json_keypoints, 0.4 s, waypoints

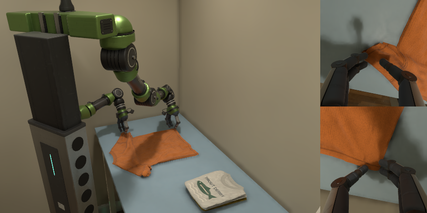R 637 -135 840, 0 0 -100, 23 97 0, 24, tips 0 -21 145, 12 20 146, -12 20 147. L 422 107 840, 0 0 -100, -40 -92 0, 26, tips 0 22 145, 12 -21 147, -12 -21 147. Base. Camera -771 -1006 1693, 76 52 -39, 56 -83 -3
{"right": {"points": [636.7, -134.8, 960.0, 631.9, -155.9, 840.0, 642.0, -113.3, 840.1], "thumb": [0.0, -20.9, 145.4], "index": [11.5, 20.0, 146.4], "middle": [-11.5, 20.0, 146.6]}, "left": {"points": [422.6, 106.4, 959.7, 413.2, 85.7, 839.7, 431.4, 127.8, 839.8], "thumb": [0.0, 21.8, 145.3], "index": [11.5, -21.3, 146.8], "middle": [-11.5, -21.0, 147.0]}, "base": [0.0, 0.0, 0.000]}

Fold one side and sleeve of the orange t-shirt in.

{"right": {"points": [635.7, -135.8, 938.6, 631.1, -156.8, 818.5, 641.3, -114.1, 818.7], "thumb": [0.0, -20.2, 145.3], "index": [11.5, 20.1, 146.4], "middle": [-11.5, 20.1, 146.6]}, "left": {"points": [421.9, 105.3, 938.3, 412.7, 84.6, 818.2, 430.8, 126.5, 818.3], "index": [11.5, -21.4, 146.8], "middle": [-11.5, -20.7, 146.9]}, "base": [0.1, 0.1, 0.000]}
